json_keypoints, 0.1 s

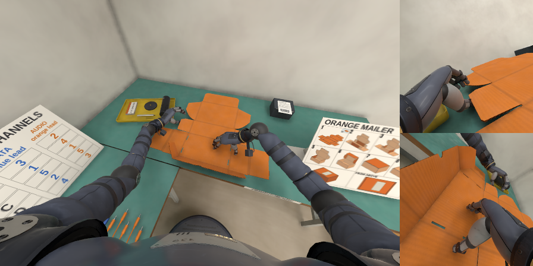R 504 -98 15, 2 2 -100, 26 97 3, 96, tips 16 -10 123, 21 104 125, 4 106 125, -12 107 122, -28 104 102. L 714 165 35, 48 -61 -63, -65 23 -72, 36, tips 14 -21 124, 21 -73 125, 4 -73 125, -12 -73 122, -28 -75 109. Base. Head 5 52. Camera 124 6 631, 62 5 -78, 8 -100 0
{"right": {"points": [502.1, -100.3, 135.3, 489.3, -153.7, 13.8, 519.5, -41.7, 16.8], "thumb": [15.6, -10.1, 122.6], "index": [20.9, 104.0, 124.8], "middle": [4.4, 106.2, 125.2], "ring": [-12.4, 106.6, 121.7], "little": [-28.3, 104.4, 102.2]}, "left": {"points": [656.2, 238.5, 110.3, 695.4, 171.3, 14.7, 731.9, 158.2, 55.4], "thumb": [14.1, -21.4, 124.1], "index": [20.9, -72.6, 125.4], "middle": [4.3, -72.8, 125.4], "ring": [-12.2, -73.2, 121.6], "little": [-27.7, -75.4, 109.2]}, "base": [0.0, 0.0, 0.000], "head": [0.080, 0.902]}

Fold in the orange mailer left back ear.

{"right": {"points": [501.8, -101.2, 127.4, 489.2, -150.6, 6.7, 516.6, -48.9, 8.2], "thumb": [16.2, -8.0, 122.9], "index": [21.4, 105.7, 124.2], "middle": [4.4, 101.0, 126.6], "ring": [-12.4, 106.7, 121.6], "little": [-28.3, 104.5, 102.4]}, "left": {"points": [654.0, 225.7, 132.1, 688.1, 163.6, 31.3, 722.9, 144.3, 70.4], "thumb": [15.0, -21.5, 124.2], "index": [20.9, -72.2, 125.4], "ring": [-12.2, -73.9, 121.6], "little": [-27.6, -75.9, 109.3]}}
